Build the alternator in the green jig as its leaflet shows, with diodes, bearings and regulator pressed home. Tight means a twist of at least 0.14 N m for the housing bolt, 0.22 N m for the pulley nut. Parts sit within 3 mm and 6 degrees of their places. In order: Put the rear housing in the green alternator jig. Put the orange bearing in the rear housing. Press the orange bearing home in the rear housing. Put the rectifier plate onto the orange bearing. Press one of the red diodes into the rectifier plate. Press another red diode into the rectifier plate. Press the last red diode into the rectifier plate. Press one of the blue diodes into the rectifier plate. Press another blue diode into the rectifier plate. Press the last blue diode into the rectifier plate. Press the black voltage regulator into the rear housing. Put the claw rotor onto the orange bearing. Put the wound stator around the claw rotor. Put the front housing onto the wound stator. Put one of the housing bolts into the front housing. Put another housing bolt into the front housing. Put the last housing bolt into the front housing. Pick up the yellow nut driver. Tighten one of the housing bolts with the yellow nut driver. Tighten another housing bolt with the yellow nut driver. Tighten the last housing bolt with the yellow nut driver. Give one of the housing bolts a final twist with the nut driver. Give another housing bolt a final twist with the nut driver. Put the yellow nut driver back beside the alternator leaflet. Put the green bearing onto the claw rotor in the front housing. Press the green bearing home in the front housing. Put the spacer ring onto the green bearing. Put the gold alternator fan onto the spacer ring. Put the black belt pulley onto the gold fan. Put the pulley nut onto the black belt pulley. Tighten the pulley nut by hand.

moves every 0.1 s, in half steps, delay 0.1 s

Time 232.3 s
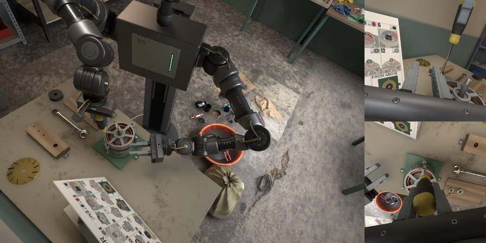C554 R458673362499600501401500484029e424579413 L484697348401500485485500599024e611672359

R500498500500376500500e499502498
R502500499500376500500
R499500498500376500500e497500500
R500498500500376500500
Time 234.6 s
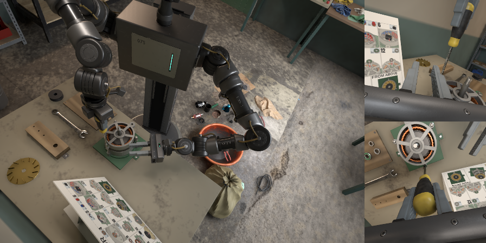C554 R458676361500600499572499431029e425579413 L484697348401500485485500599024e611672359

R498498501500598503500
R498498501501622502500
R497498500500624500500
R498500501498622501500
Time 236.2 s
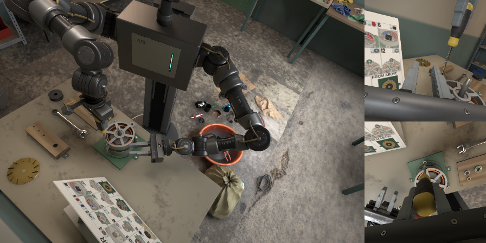C554 R458675362502600501441500580029e413593405 L484697348401500485485500599024e611672359

R497500500501624504500e502500499
R497500500500624503500e506494501
R497500500500622503500e504496502
R497500500500624503500e506498501
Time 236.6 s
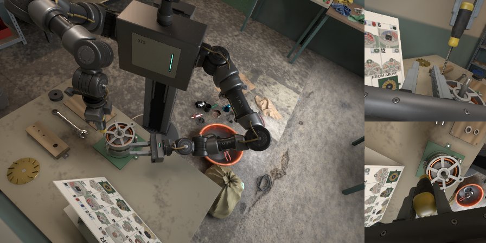C554 R458675361502600500525500597029e413592405 L484697348401500485485500599024e611672359

R497500500501624504500e506498501
R497500500500624503500
R498500501500616503500e503502498
R497500502500572503500
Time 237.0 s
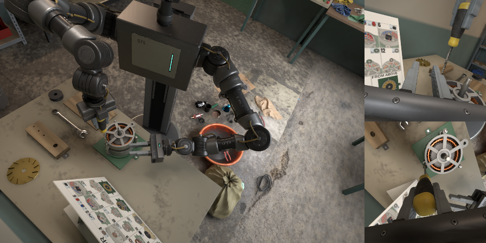C554 R458675361501600499594499533029e412594404 L484697348401500485485500599024e611672359

R498500501500530503500
R498500501
hold
hold
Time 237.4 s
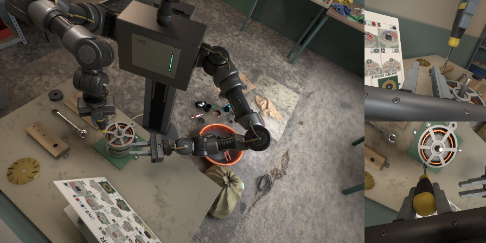C554 R458675361501600499598499520029e412594404 L484697348401500485485500599024e611672359

R497496500
R497492500
R498488501
R498488501500492503500
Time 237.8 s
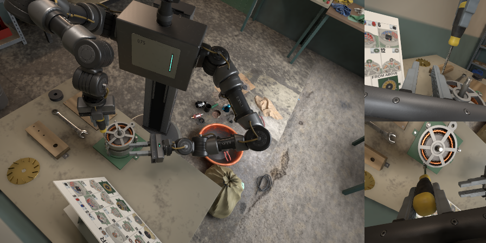C554 R458674361500600499598500521029e413593405 L484697348401500485485500599024e611672359

R501492502501450502500e507482510
R501496502502406499500e509478513
R501498502500382500500
R500498500500376500500
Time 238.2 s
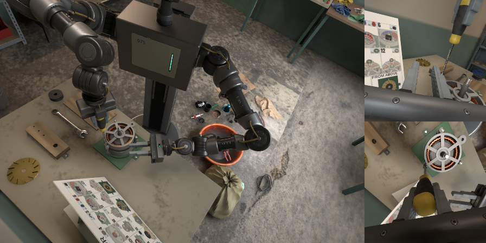C554 R458673362500600500565500576029e415589407 L484697348401500485485500599024e611672359

R500498500500376500500e514480512
R500498500500376500500
R500498503500378500500e518478514
R500500503500376500500
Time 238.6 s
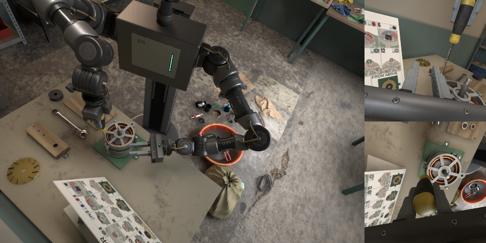C554 R458673361501600500492500600029e418585409 L484697348401500485485500599024e611672359

R500500503500378500500
R500498500500376500500e522478513
R499498498500378500500
R500498500500376500500
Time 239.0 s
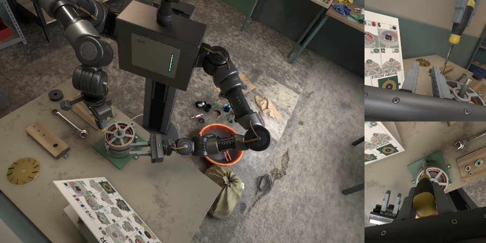C554 R458673362500600501419499558029e422581412 L484696348401500485485500599024e611672359

R500498500500374500500
R500498500500376500500e512490506
R498500501500376500500e500500500
R498500501500378500500
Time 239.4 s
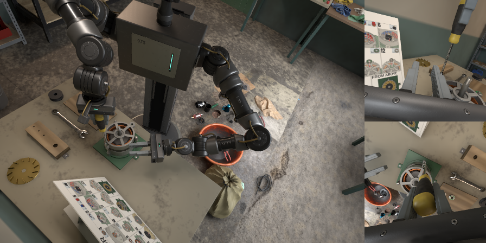C554 R458673362499600501407499462029e424579413 L484697348401500485485500599024e611672359

R498500501500378500500e498500501
R500498500500376500500e496502498
R500498500500376500500
R500500500500376500500e500498500
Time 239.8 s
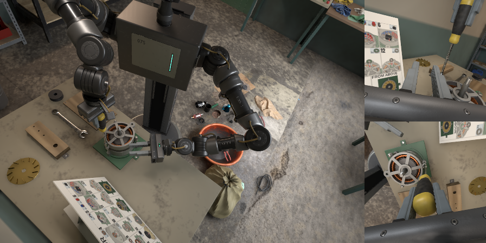C554 R457673361499600500460499408029e425579413 L484697348401500485485500599024e611672359

R500500500500376500500
R500498500500378500500e494504499
R500498500500378500500
R500498500500386500500
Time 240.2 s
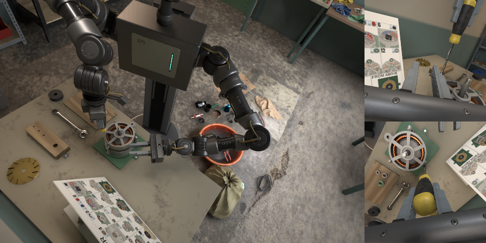C554 R458673361499600499546499411029e424579414 L484697348401500485485500599024e611672359

R500500500501426502500
R501502502501470502500
R500506500
R500508500
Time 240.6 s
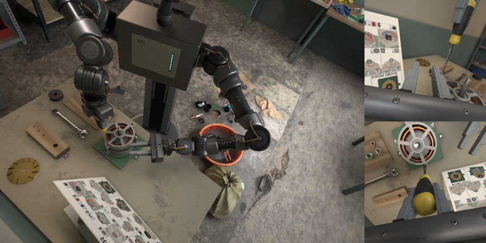C554 R458674361499600499572500431029e426578414 L484697348401500485485500599024e611672359

R498508501
R498506501
hold
R500506500
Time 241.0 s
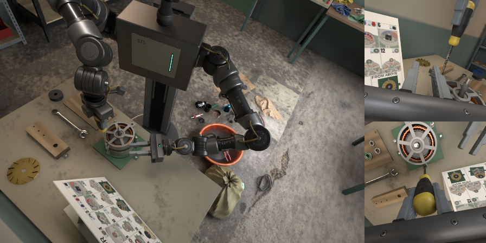C554 R458675361499600499572500431029e426578414 L484696348401500485485500599024e611672359

hold
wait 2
R498500501
R500496500
R500492500
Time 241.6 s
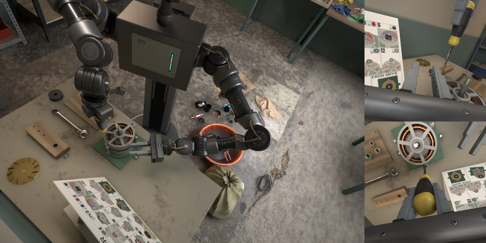C554 R458675361499600499572500431029e426578414 L484697348401500485485500599024e611672359

R500492500500498500500
R498494501500486500500
R496496501500476500500
R497500500500480500500
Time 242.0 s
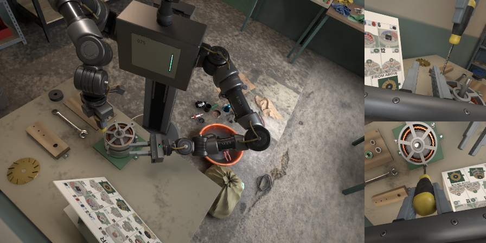C554 R458673361499600499577500436029e426577415 L484696348401500485485500599024e611672359

R498504501
R500506500
R500506500
R500506500
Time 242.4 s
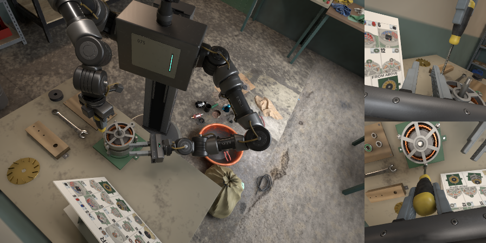C554 R457674361499600499580500441029e426578414 L484697348401500485485500599024e611672359

R501506502
R501506502
hold
hold
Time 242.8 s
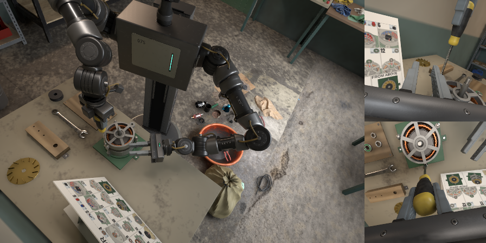C554 R457675361499600499580500441029e426578414 L484696348401500485485500599024e611672359

R500504500502504499500
R500498500500508500500
R503490500499514498500
R503484500499518498500
